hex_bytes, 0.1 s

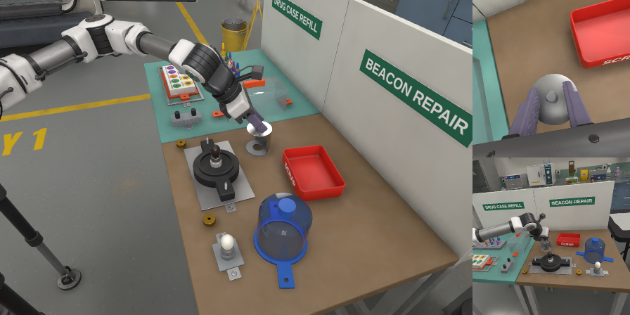R 66 455 628, 62 78 11, 17 1 -99, 31. Camera 1322, 1 68 74, 100 -1 0

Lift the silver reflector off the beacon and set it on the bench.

8007FF800800800800AD4
